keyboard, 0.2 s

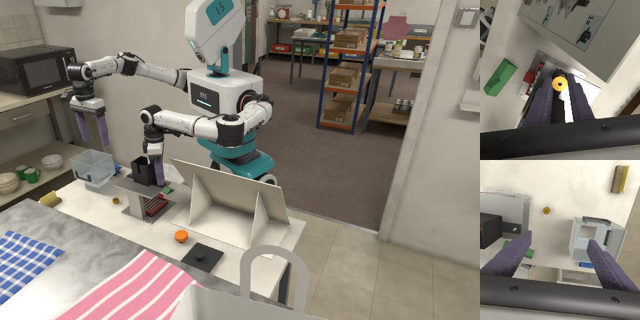R -555 532 1124, 0 100 0, -90 0 44, 95. L -299 655 1033, 0 100 0, 16 0 -99, 24. Base. Camera 810, 0 48 88, 100 0 0

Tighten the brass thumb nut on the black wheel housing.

L> z12
